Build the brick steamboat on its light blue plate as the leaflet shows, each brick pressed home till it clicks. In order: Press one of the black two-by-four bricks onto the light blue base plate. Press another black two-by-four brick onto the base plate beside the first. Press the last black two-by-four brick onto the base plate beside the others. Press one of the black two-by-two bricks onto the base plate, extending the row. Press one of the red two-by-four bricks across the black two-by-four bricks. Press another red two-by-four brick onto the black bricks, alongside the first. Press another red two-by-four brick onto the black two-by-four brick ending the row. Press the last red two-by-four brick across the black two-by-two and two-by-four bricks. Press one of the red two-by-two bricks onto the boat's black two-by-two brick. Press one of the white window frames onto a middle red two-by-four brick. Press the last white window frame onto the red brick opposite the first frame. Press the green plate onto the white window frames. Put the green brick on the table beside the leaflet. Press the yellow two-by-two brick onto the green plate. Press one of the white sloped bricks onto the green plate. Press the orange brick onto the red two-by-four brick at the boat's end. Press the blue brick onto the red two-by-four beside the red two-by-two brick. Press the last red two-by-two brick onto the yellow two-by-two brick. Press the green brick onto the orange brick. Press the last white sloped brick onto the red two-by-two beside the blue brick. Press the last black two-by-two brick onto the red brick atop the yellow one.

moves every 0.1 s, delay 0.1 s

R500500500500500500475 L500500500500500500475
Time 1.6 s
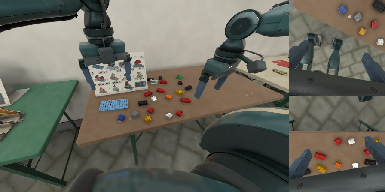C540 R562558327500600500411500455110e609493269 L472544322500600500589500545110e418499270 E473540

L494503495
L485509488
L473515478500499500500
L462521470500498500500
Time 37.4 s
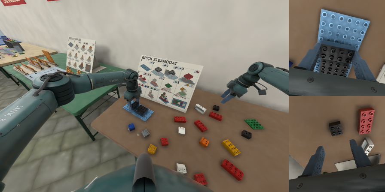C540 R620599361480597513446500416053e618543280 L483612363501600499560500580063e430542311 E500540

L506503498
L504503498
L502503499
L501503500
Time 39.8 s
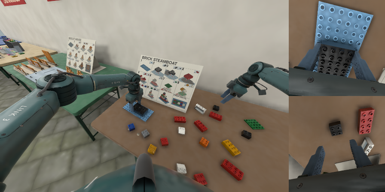C540 R620599361480597513446500416053e618543280 L486615362501600500560499580063e432542312 E500540

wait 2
L500513500
L500514500
L500515500
hold
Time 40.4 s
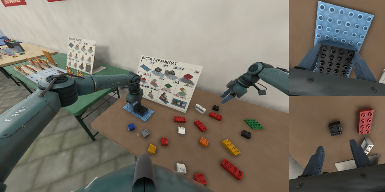C540 R620599361480597513446500416053e618543280 L486616363501600501560499580063e432543312 E500540

hold
L500516500
hold
L500509500
L500502500500500500510
L500501500
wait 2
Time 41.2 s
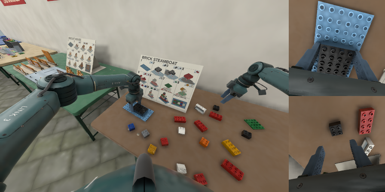C540 R620599361480597513446500416053e618543280 L486616362500600500560499580072e432542311 E500540

hold
hold
R500514500 L499486499
R499528500 L496472498
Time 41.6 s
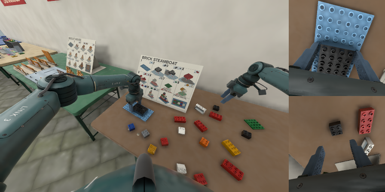C540 R620600361480597513446500416053e618543280 L486616362500600500560499580073e432543311 E500540

R499532500 L481464494
R500527500 L464466488
R499516500 L449476481500499500500
L443488475499498500500
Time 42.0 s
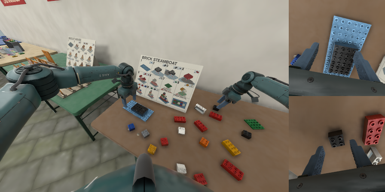C540 R620612361480597512446499416053e617547280 L475602358501600501560499580073e421535310 E500540

L442494471499498500500
L443495467500498500500
R501500500 L446496463
L448495460499498501500e453495458
